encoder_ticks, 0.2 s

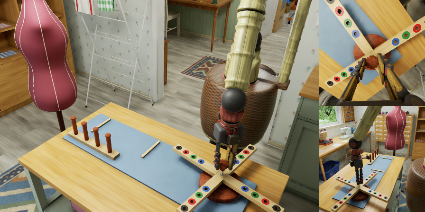R joints -13 10 51 88 2 32 -34, 523 126 129, 0 0 -100, -71 71 0, 34. Torso joints 387. Camera 1309 325 875, -72 -44 -54, -52 85 0
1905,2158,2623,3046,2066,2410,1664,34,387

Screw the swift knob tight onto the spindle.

1905,2160,2627,3046,2068,2401,1663,20,387
